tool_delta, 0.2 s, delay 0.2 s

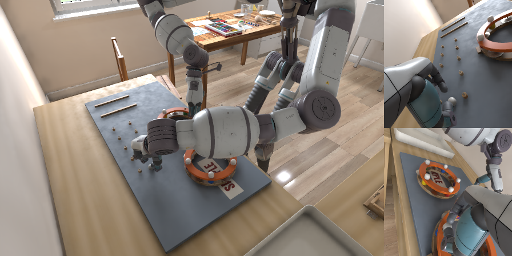R 12 598 779, -1 100 -2, -18 -2 -98, 3, tips 24 40 134, 27 72 136, 9 56 78. L -160 628 544, -2 100 2, 76 3 -65, 12, tips 24 -35 133, 26 -81 135, 9 -54 92. Base. Camera 1428, -1 64 76, 100 1 0

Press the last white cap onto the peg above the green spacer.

R500500510500500500497t501507497i501493496m500500500 L500501527500499500501t500500500i500501500m500500500 B500500500
